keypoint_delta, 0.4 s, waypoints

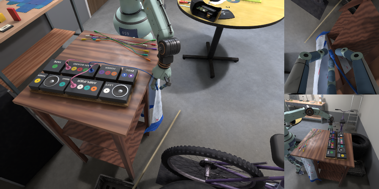R 51 679 609, -17 99 0, -95 -17 26, 23, tips 0 -19 147, 17 10 147, -17 10 147. Base. Camera 1478, -4 77 63, 100 5 0

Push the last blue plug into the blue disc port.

R498501499487498503513502496t500509500i493496500m506497500 B500500500
